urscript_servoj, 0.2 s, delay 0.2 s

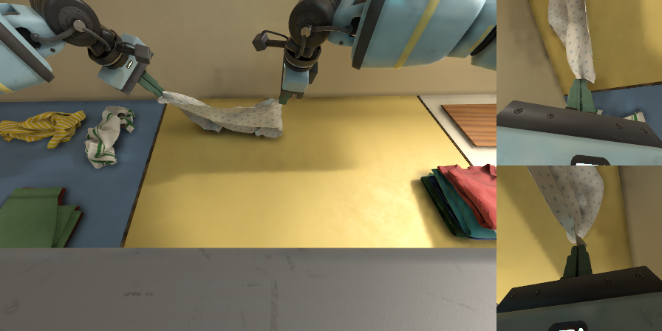R joints 132 24 -104 87 -88 72 -20, 604 -94 191, 25 7 -97, 96 -12 24, 2. L joints 122 48 -90 91 -91 68 -79, 625 243 199, 33 -24 -91, -78 48 -41, 1. Torso joints 388. Base. Head 0 58. Camera 190 0 516, 53 0 -85, 0 -100 0
servoj([2.2985, 0.4160, -1.8139, 1.5121, -1.5404, 1.2587, -0.3563]) # right
rq_move(251) # right
servoj([2.1262, 0.8424, -1.5718, 1.5900, -1.5813, 1.1920, -1.3709]) # left
rq_move(252) # left
set_torso([0.388])
set_base([0.000, 0.000, 0.0000])
set_head([-0.0002, 1.0119])

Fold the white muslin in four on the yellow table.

servoj([2.3544, 0.4702, -1.7543, 1.4964, -1.5211, 1.2674, -0.4903]) # right
rq_move(255) # right
servoj([2.2038, 0.7932, -1.5698, 1.5574, -1.5622, 1.2582, -1.1308]) # left
rq_move(255) # left
set_torso([0.390])
set_base([0.000, 0.000, -0.0001])
